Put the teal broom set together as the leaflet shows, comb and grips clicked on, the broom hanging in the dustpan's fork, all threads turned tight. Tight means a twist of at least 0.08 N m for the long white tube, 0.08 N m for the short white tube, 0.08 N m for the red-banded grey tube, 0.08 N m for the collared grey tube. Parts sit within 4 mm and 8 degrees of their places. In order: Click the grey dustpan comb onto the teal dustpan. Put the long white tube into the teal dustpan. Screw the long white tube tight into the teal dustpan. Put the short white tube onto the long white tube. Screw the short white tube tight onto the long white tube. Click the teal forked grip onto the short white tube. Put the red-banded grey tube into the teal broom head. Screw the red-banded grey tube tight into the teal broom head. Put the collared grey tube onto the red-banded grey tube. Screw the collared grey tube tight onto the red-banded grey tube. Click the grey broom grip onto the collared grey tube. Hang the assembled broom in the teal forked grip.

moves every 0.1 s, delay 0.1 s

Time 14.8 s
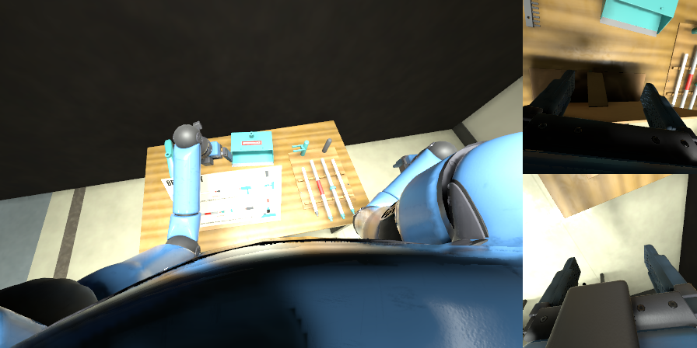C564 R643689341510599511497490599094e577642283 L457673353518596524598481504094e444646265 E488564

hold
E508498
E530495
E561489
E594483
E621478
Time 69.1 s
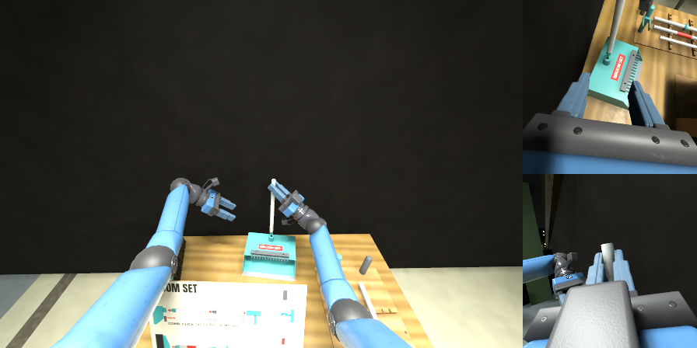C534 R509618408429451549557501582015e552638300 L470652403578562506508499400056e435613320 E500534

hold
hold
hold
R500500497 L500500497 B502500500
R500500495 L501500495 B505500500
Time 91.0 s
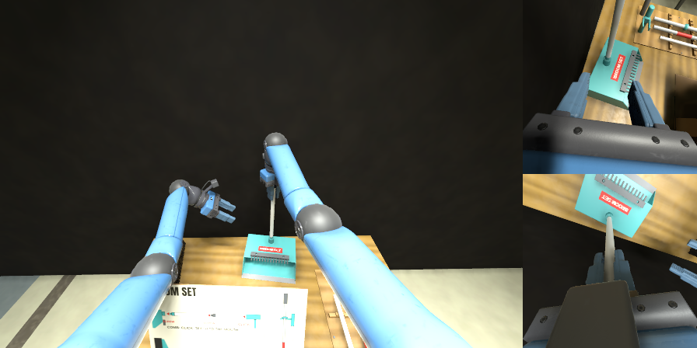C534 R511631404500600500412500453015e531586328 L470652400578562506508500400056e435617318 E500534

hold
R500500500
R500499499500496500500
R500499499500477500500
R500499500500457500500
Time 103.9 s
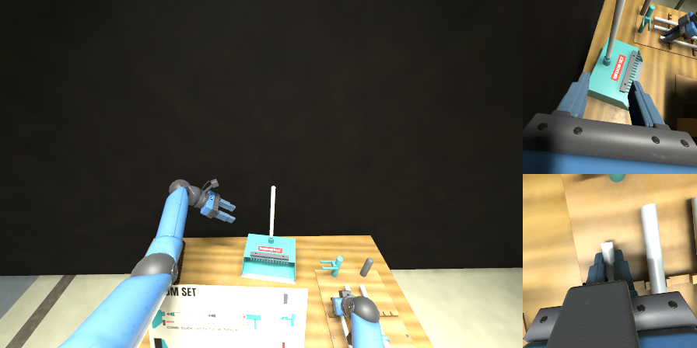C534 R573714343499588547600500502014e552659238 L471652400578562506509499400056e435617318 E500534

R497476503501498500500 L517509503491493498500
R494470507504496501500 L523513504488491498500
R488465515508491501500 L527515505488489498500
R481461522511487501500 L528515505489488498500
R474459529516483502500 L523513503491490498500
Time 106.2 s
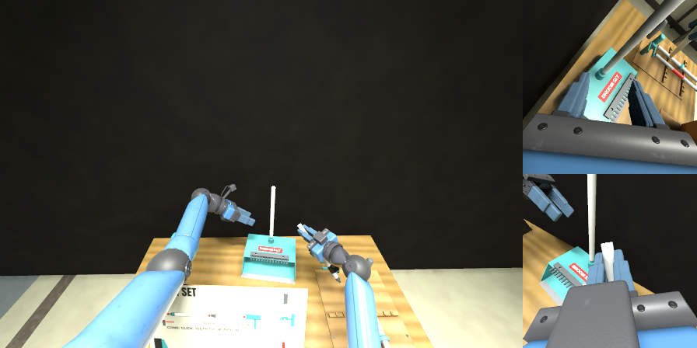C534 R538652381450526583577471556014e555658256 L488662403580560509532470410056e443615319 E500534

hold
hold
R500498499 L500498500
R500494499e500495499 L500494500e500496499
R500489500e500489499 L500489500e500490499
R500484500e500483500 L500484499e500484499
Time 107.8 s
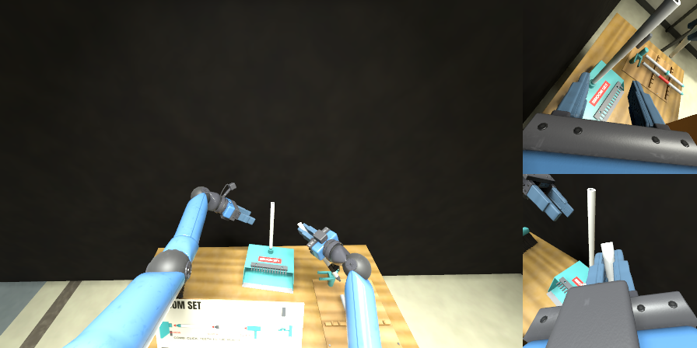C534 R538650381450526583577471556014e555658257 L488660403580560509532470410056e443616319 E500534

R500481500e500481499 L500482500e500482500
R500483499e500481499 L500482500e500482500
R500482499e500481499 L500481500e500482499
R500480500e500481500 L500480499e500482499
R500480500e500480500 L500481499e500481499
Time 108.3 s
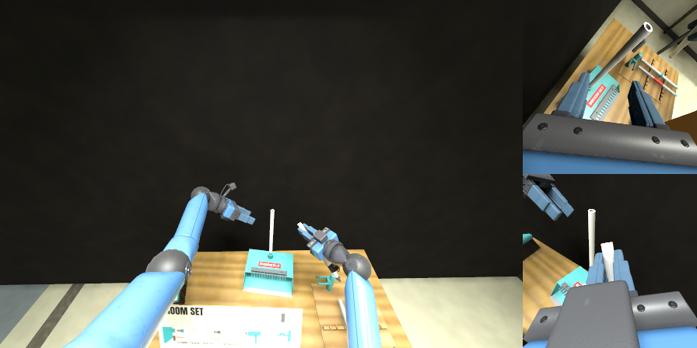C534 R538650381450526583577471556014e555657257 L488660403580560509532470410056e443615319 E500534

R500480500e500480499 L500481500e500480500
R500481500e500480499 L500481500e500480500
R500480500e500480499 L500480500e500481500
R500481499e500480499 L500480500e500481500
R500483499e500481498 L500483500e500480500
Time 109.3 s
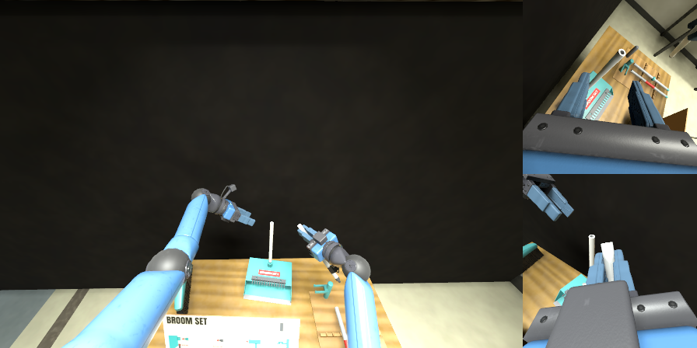C534 R538652381450526583577471556014e555658256 L488662403580560509532470410056e443615319 E500534

hold
R499497500501500500500 L500499499501500500500
R494489505504499501500 L502500499502499500500
R488479510508497503500 L505503499503497499500
R482467516513495506500 L508505498506495499500
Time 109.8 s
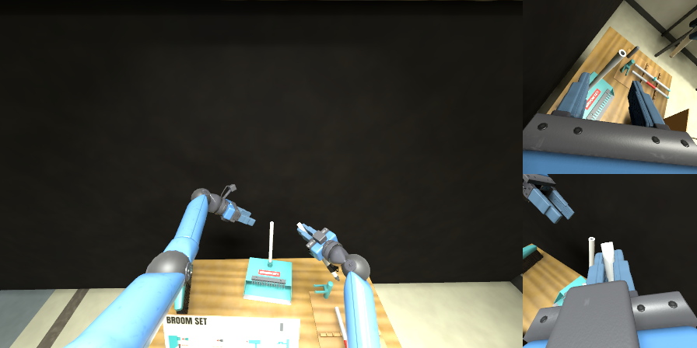C534 R536649382448522583577469556014e555658258 L489662403580559511533472410056e444619317 E500534

R476457521516494508500 L510506497508493499500
R473449524518494510500 L512506495510490498500
R471444524518494513500 L514506494511487498500
R471443523515494516500 L514506491512485497500
R472444522512494518500 L514505489513484496500
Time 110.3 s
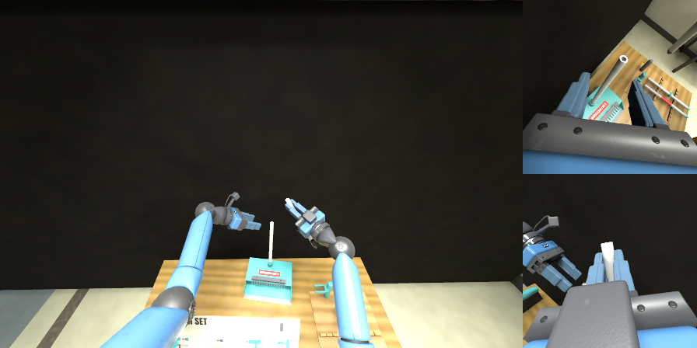C534 R523626393439489579577466555014e554654270 L495666401577555532547485413056e447636302 E500534

R475449520508493521500 L513505488512483497500
R479457517503492523500 L512503487511484497500
R484468512499492521500 L509501488510487497500
R489478508497492517500 L506501491507491497500
R495489504498495510500 L503501496504495498500
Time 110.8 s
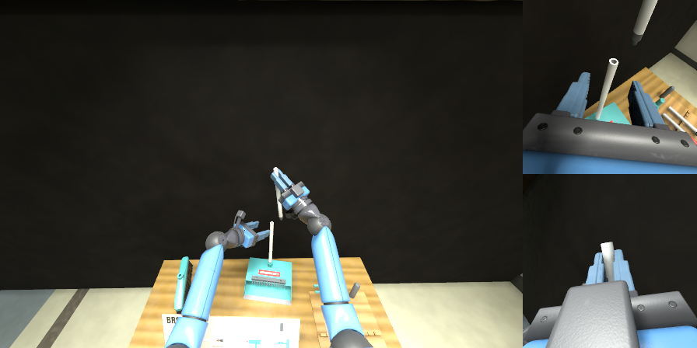C534 R510599404441455567577494563014e549646289 L501668395565539565571499430056e451652277 E500534

R499497501 L501500499
L500500500500500500500
hold
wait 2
R500499499
R500499499
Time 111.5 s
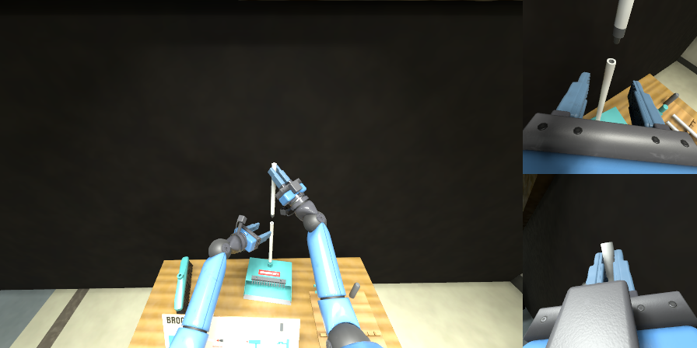C534 R509598405442453566575499566014e549645289 L502668394564537568573500432056e451652276 E500534

hold
hold
R500501500 L504502503
R500503500 L508506508
R500505500499500501500 L512509513500500501500
R501507501 L514512515
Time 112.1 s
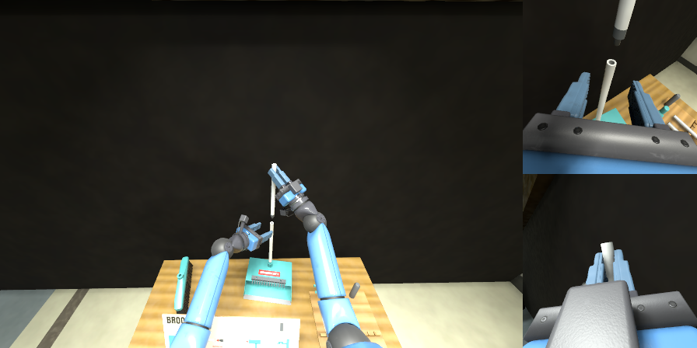C534 R509599405442453566575500566014e549646289 L505671398563537568573500432056e452651279 E500534

R501508501 L514511515
R500508500 L512509514
R500506500 L511505511
R500504500 L509503509
L507502507
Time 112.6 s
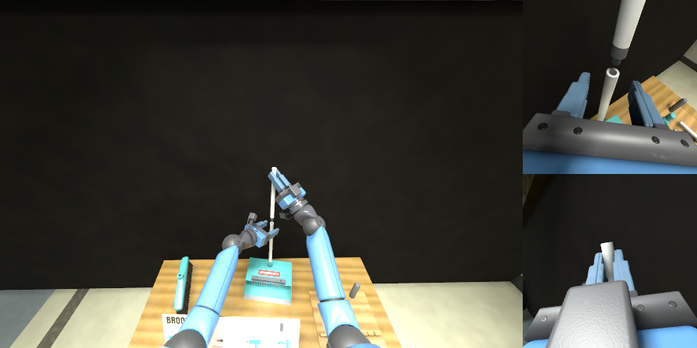C534 R509603405442453566575500566014e549646288 L511675404563537568573501432056e455647286 E500534

L505502505
hold
hold
L500499500499500500460
L500499500499500500460
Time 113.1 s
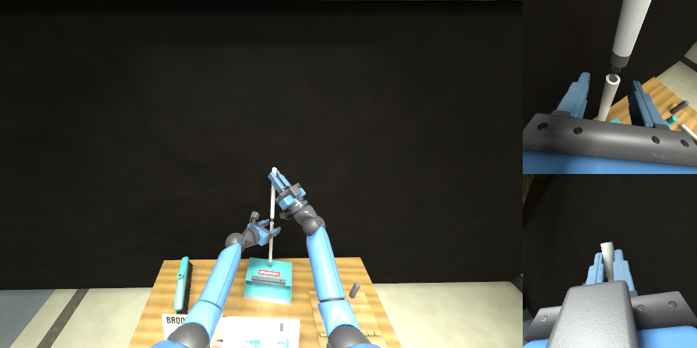C534 R509603405442453566575500566014e549646288 L513676406563538568573500432056e457645289 E500534

L500500500500500500460
hold
L500500499500500500460
L500499499500500500471
hold
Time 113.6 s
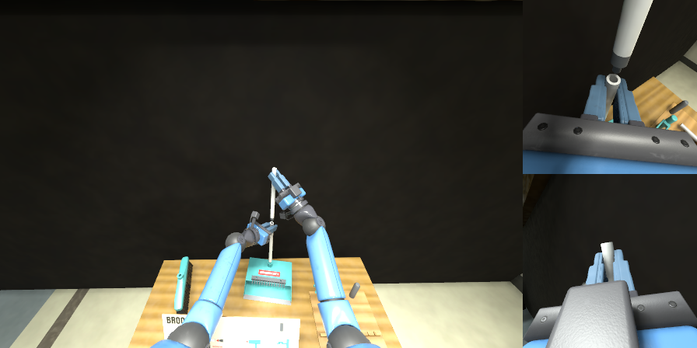C534 R509603405442453566575500566014e549646288 L513676406563538568573500432016e457645289 E500534

hold
hold
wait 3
R500500499
R500502499
R500503499
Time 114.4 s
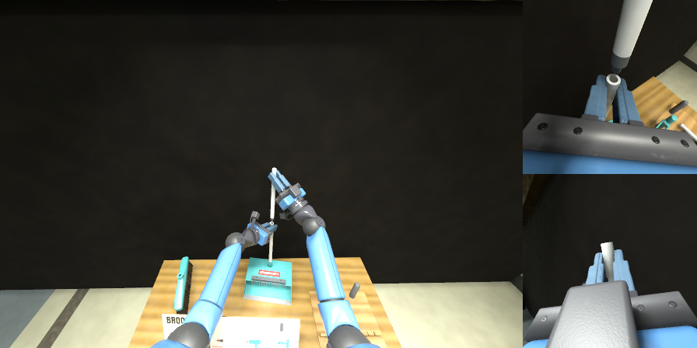C534 R509603405442453566575500566014e549646288 L513676406563538568573500432015e457645289 E500534

R499504499
R499504499
R500504499
R500504500
R500504500
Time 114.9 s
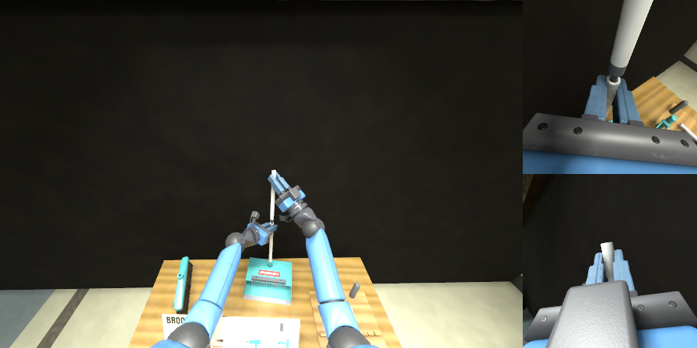C534 R509606405442453566575500566014e549646287 L513676406563538568573500432015e457645289 E500534

R500504499
R500505499
R500505500
R500499500
hold
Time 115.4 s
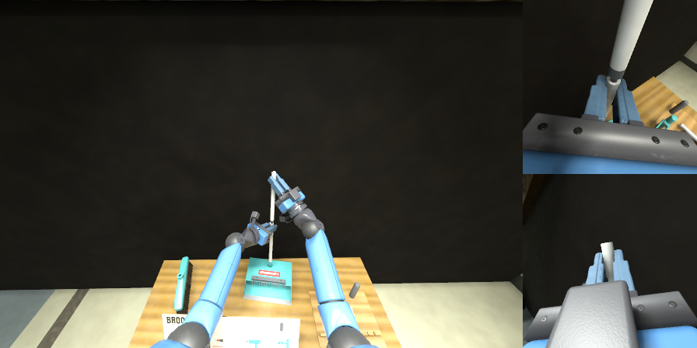C534 R509607405442453566575500566014e549646288 L513676406563538568573500432015e457645290 E500534

hold
hold
hold
hold
R500500499500500500520
hold
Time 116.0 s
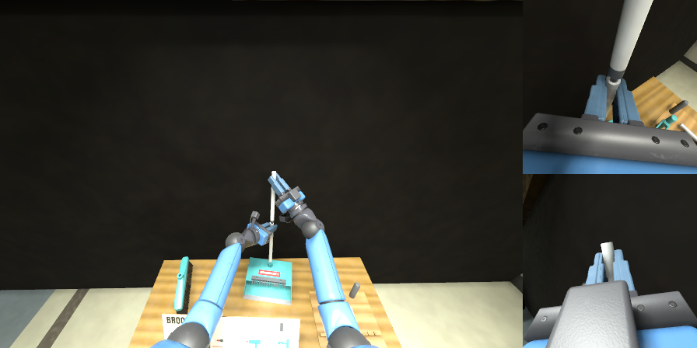C534 R509607405442452566575500566014e549646287 L513676406563538568573500432015e457645289 E500534

R500500500499500500500
hold
hold
hold
R499499499
R499499499499500499500
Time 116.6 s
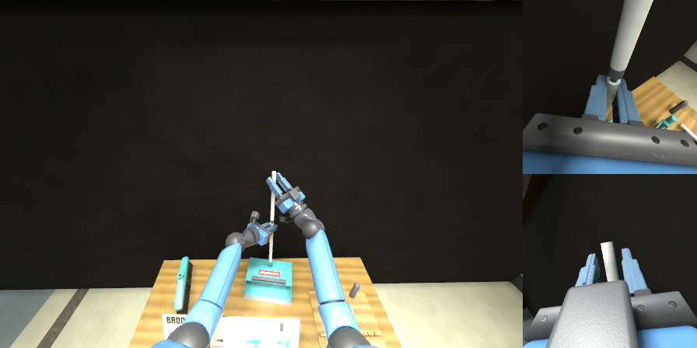C534 R509607405442453567576500566034e549646287 L513676406563538567573500432015e457645289 E500534

R499499500496500497500
R499499501494500495500
R499499501492500493500
R498499501490500491500
R498499501489500490500
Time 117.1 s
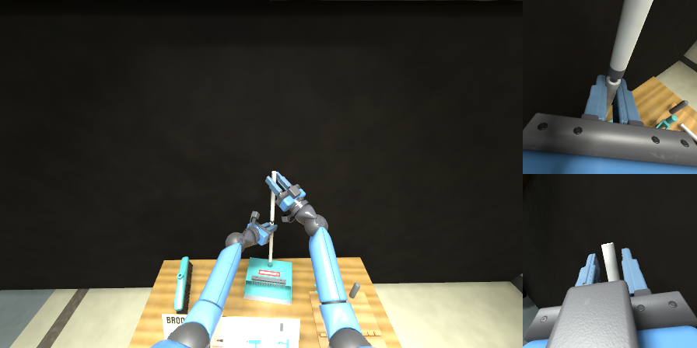C534 R508607406438466571575501566034e550647287 L513676406563538567573500432015e457645289 E500534

R498500501487500489500
R498501502485500487500
R498502502483500485500
R498503502481500484500
R498505502479500482500
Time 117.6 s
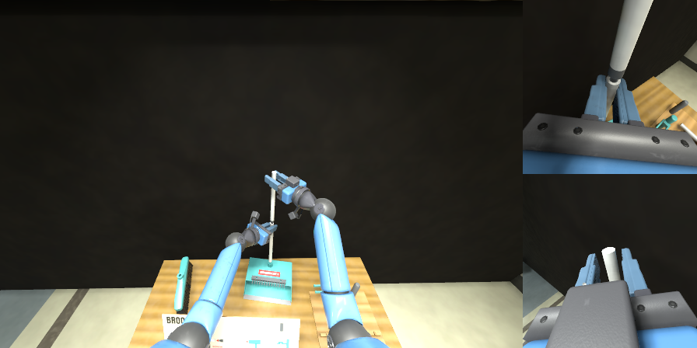C534 R507608407435507575575501566034e550643293 L513676406563538568573500432015e457645289 E500534

R499506502478500481500
R500507501478500481500
R500507500477500480500
R500506499477500480500
R501506498477500480500
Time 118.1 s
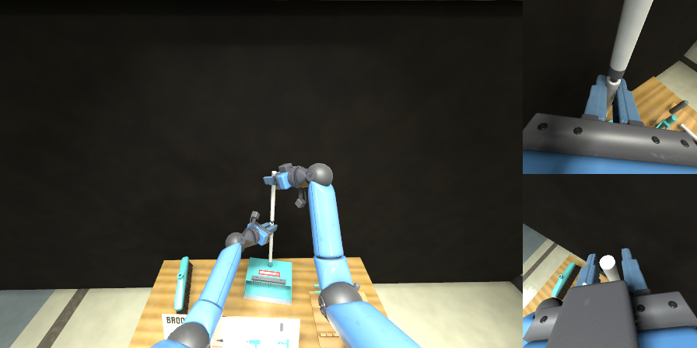C534 R507611408445555563576501565034e546631307 L513676406563538567573500432015e457645289 E500534

R502506497477499480500
R503505495478499480500
R504504494478500481500
R504503494479500482500
R503502495481500483500
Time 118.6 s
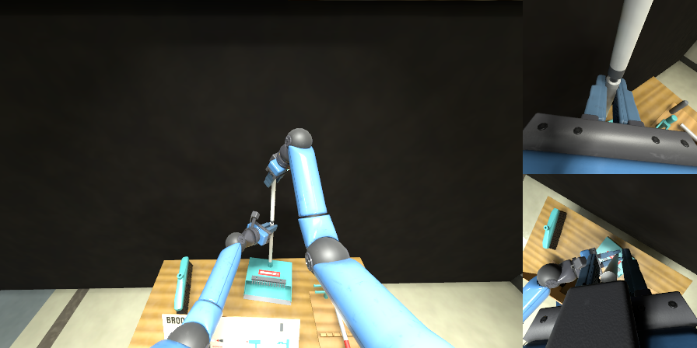C534 R509614406472591531576501565034e538608321 L513676406563538567573500432015e457645289 E500534

R503502495483500484500
R503501495486500487500
R503500496488500490500
R502500497492500493500
R501500498495500495500
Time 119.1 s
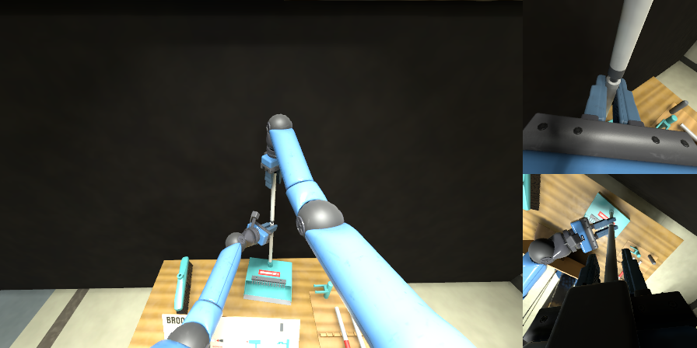C534 R510615403497600502576501565034e531580328 L513676406563538568573500432015e457645289 E500534

R501500499
hold
R500500499500500500500
hold
R500499500500500500466
hold
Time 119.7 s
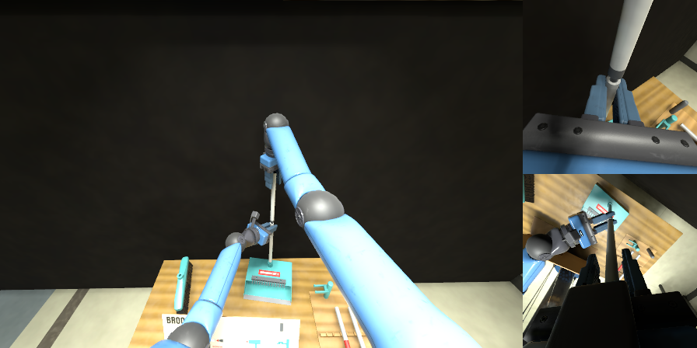C534 R510615403500600499576501565034e530576329 L513676406563538568573500432015e457645289 E500534

hold
R500500499
hold
hold
R500500499500502500500
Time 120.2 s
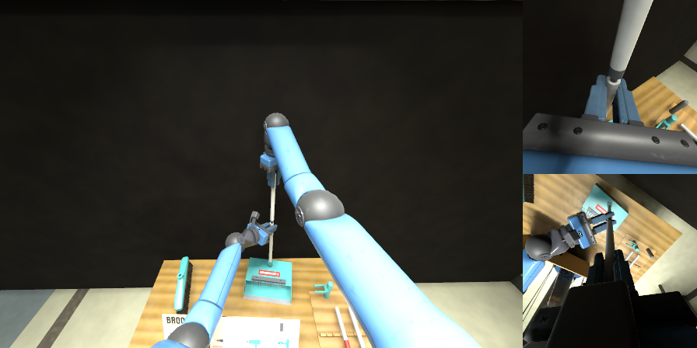C534 R511615403500600500576500565015e530576329 L513676406563538568573500432015e457645289 E500534

R500500499500521500500
R500500499500543500500
R500500499499552500500
R500500499499554500500
R500500499500554500500
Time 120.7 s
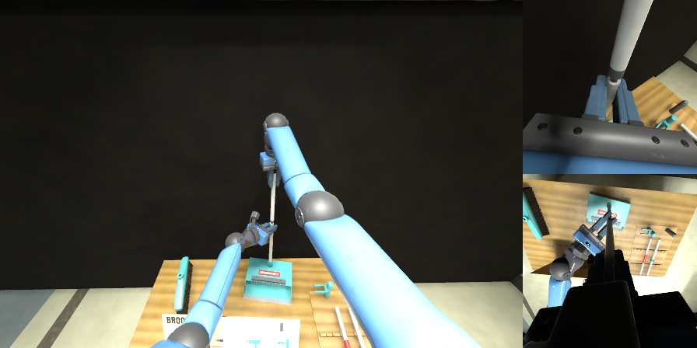C534 R511615404500600500600500507015e530576329 L513676406563538567573500432015e457645289 E500534

R499500498500554500500
R499500499499555500500
R499500499499555500500
R500500499500554500500
R500500498500554501500
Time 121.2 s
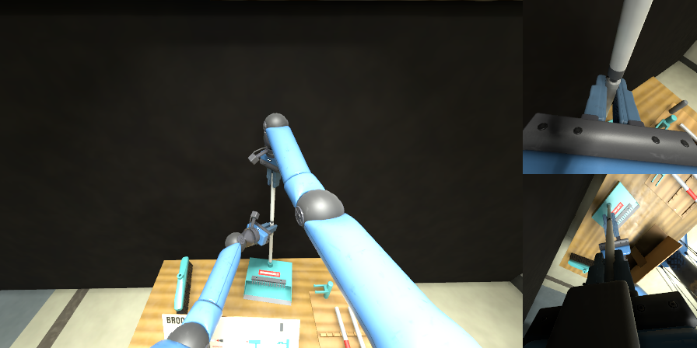C534 R510615404500600500564500423015e530576329 L513676406563538567573500432015e457645289 E500534

R500500499499555501500
R499500499499554500500
R499500499499554500500
R499500499500555501500
R500500499500555501500
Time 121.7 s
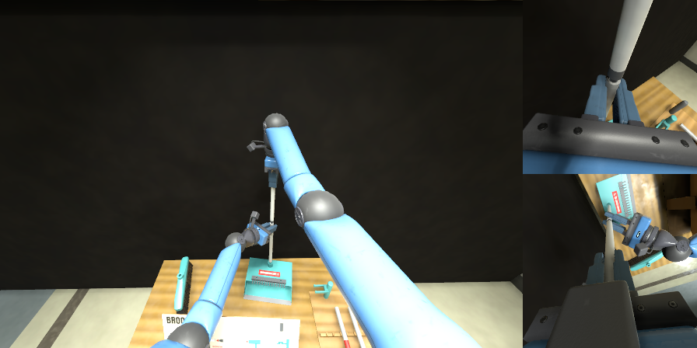C534 R511616403500600500456500410015e530577328 L513676406563538567573500432015e457645289 E500534

R500500499499552501512
R500500499499533501500
R499500499500512500500
R499499499500502500500
R500499499500497500500
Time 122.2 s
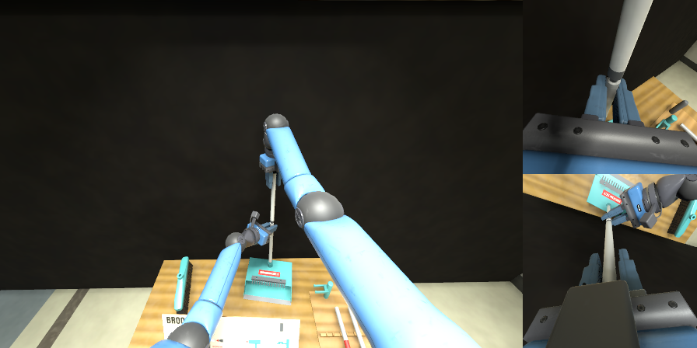C534 R510616403500600500412500453027e530577328 L513676406563538567573500432015e457645289 E500534

R501499500500477501500
R501500500500455501500
R500499499500444500500
R500499499500442500500
R500499500500442500500
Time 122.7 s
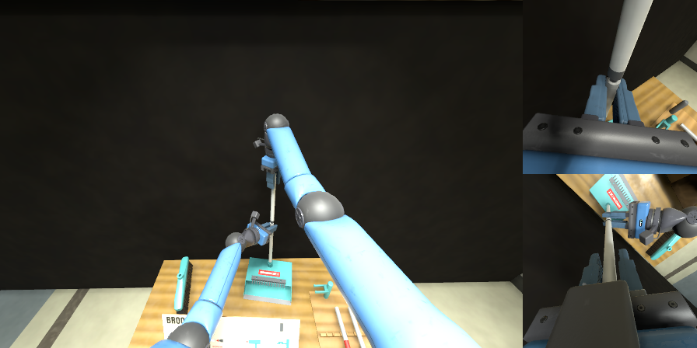C534 R510616403500600499462499407027e530577328 L513676406563538567573500432015e457645289 E500534

R500499500500442500500
R500500499500442500500
R500500499500442501500
R500500499500442501500
R500499499501442500500
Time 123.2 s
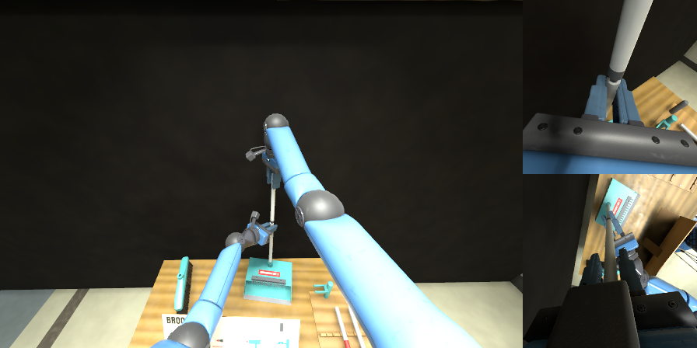C534 R510616403499600499567500425027e530576329 L513676406563538567573500432015e457645289 E500534

R500500499500442500500
R500499499500442500500
R500498499500442500500
R500500499500443500500
R500499500501443501500
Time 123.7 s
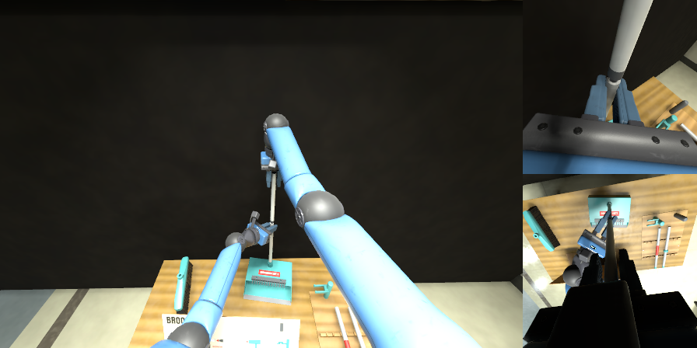C534 R510616403500600499596500527027e530577328 L513676406563538567573500432015e457645289 E500534

R500500499500442500500
R500499499500442500500
R500499500500442500500
R500500500501442500500
R500499499500442501500
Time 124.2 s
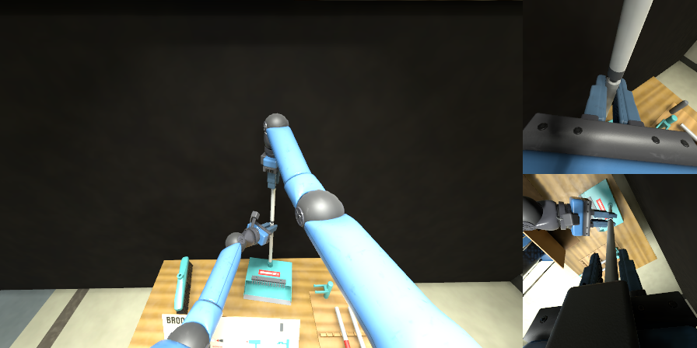C534 R511616403500600499518501598027e530577328 L513676406563538568573500432015e457645289 E500534

R500500499500442500500
R500499500501442500500
R500500499500442500500
R500499499500443500500
R500499499500442501500
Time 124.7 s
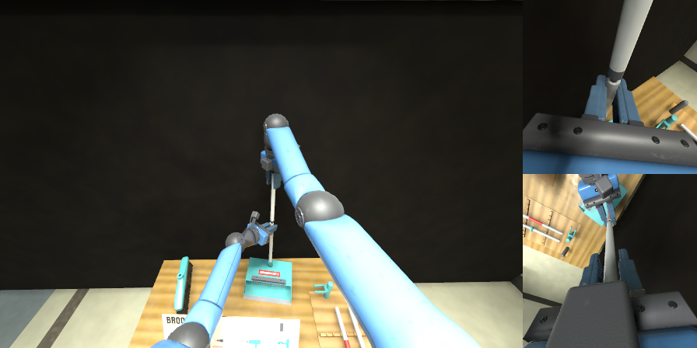C534 R511616403500600499420500560027e530577328 L513676406563538568573500432015e457645289 E500534

R500500499500445501473
R500499500501465500500
R500499500501487500500
hold
hold
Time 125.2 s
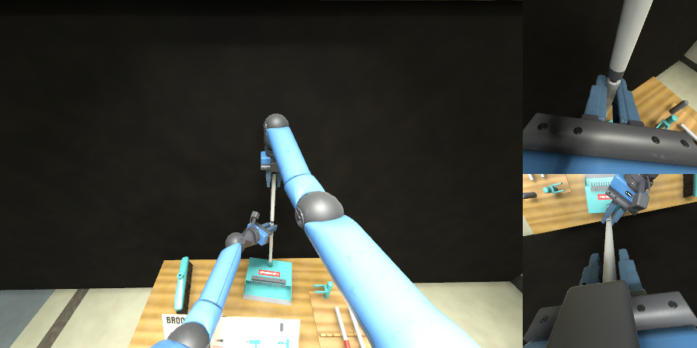C534 R511616403500600500400500498016e530577328 L513676406563538568573500432015e457645289 E500534

hold
hold
hold
R499500499500525500500
R499500499499550500500
R500500499499557500500
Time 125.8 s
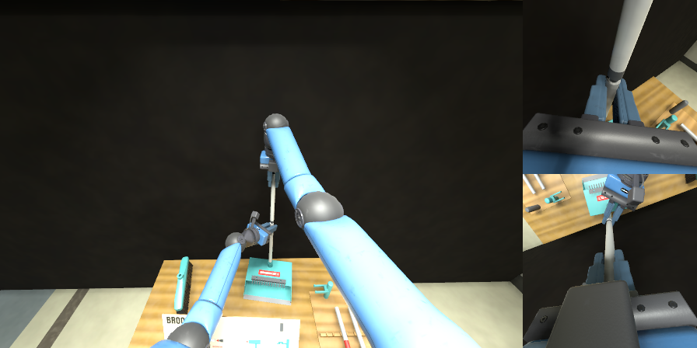C534 R510616403500600500407500536015e530577328 L513676406563538567573500432015e457645289 E500534

R500500499500557500500
R500500499500558500500
R500500499499558500500
R500500499499558500500
R500500499499558500500
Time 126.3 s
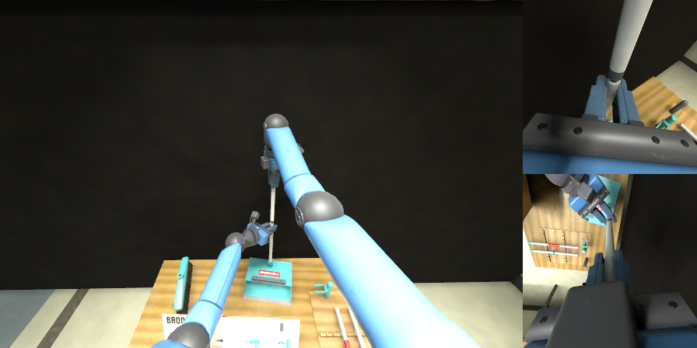C534 R511616403500600500490500600015e530577328 L513676406563538567573500432015e457645289 E500534

R500500499499558500500
R500500498500558500500
R500500498500558500500
R500500499499558500500
R500500499499558500500
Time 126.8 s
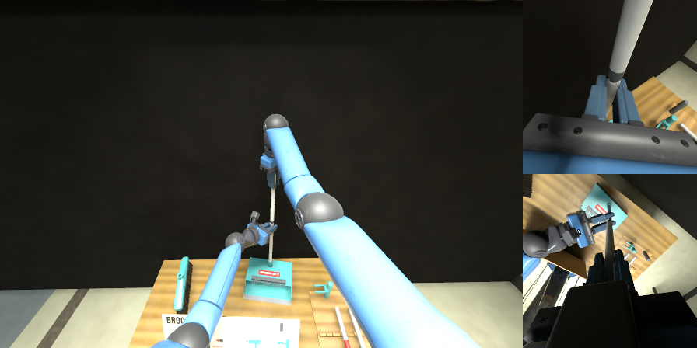C534 R511616404500600500585500553015e530577329 L513676406563538567573500432015e457645289 E500534

R500500499499558500500
R500500498499558501500
R500500498499558501500
R499500498499558500500
R499500499499558500500
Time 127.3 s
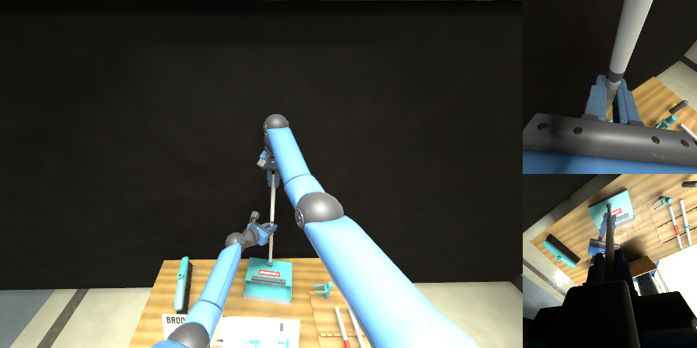C534 R511616403500600500590500456015e530578328 L513676406563538568573500432015e457645289 E500534

R499500499499558501500
R500500498499558501500
R500500498499558501500
R499500499499558501500
R499500499499558501500
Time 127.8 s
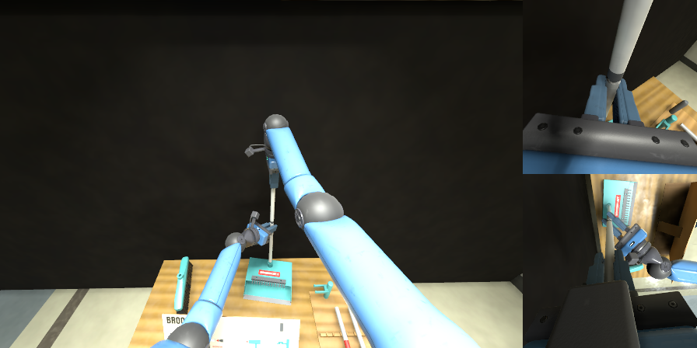C534 R511616403500600500500500400015e530578328 L513676406563538567573500432015e457645289 E500534

R499500499500557501500
R499500499500558501500
R499500499500554501512
R499500499500533501500
R499500500499511501500
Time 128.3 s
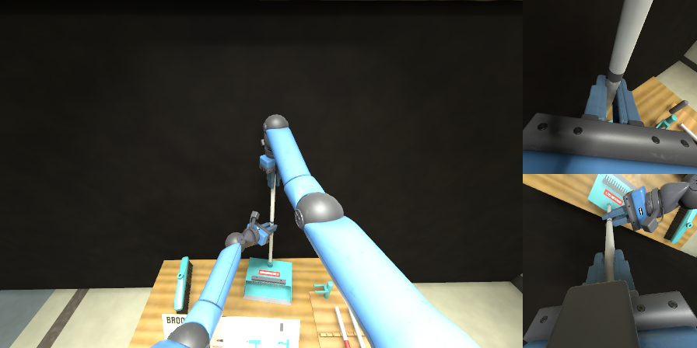C534 R511616403500600500413500451019e530578328 L513676406563538568573500432015e457645289 E500534

R500499500
R501498500500496500500
R501500499501475500500
R500500499501453500500
R500499499500444500500
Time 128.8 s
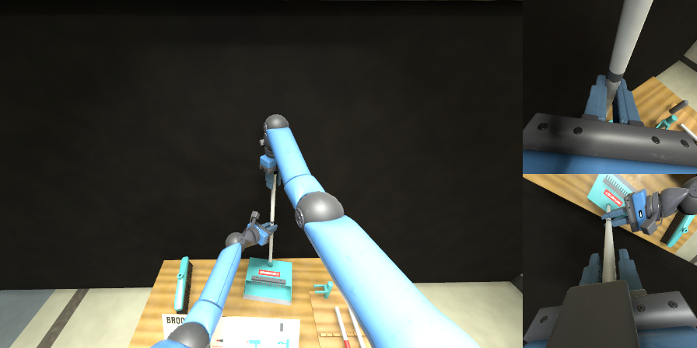C534 R511617403500600500436500423027e530578328 L513676406563538567573500432015e457645289 E500534

R500499500500442500500
R500499500500442501500
R500499499500443501500
R500499499500442500500
R500500499500442500500
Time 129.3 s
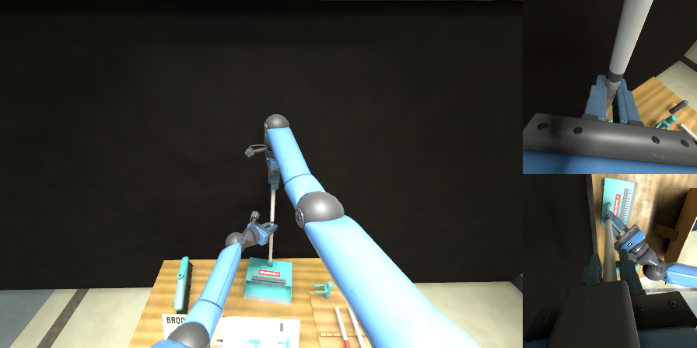C534 R511617403500600499540500409027e530577328 L513676406563538567573500432015e457645289 E500534

R500499499500442500500
R500499499500442500500
R500499500500442501500
R500499500500442501500
R500500499501442500500
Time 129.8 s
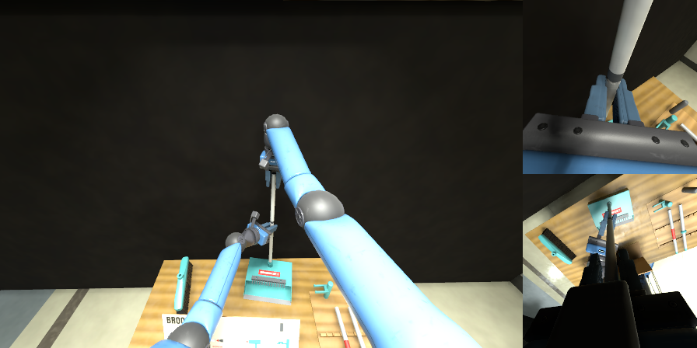C534 R511616403499600499599501485027e530577329 L513676406563538567573500432015e457645289 E500534

R500500499501442500500
R500500499500443500500
R500499499500442500500
R500499499500442500500
R500499500500442500500
